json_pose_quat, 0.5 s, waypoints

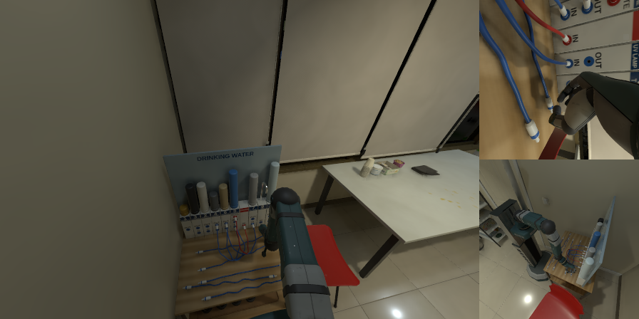R 595 -139 824, 28 -52 -81, 92 40 6, 3, tips 18 34 107, 18 60 108, 6 43 74. Camera 28 156 1775, 83 -16 -54, -19 -98 0
{"arm": {"position": [0.595, -0.139, 0.824], "rotation": [0.274, 0.529, 0.789, -0.147], "gripper": 0.003, "thumb": [0.018, 0.034, 0.107], "index": [0.018, 0.060, 0.108], "middle": [0.006, 0.043, 0.074]}}

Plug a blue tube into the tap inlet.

{"arm": {"rotation": [0.274, 0.529, 0.790, -0.146], "gripper": 0.011, "thumb": [0.018, 0.028, 0.107], "index": [0.017, 0.066, 0.108], "middle": [0.006, 0.044, 0.074]}}
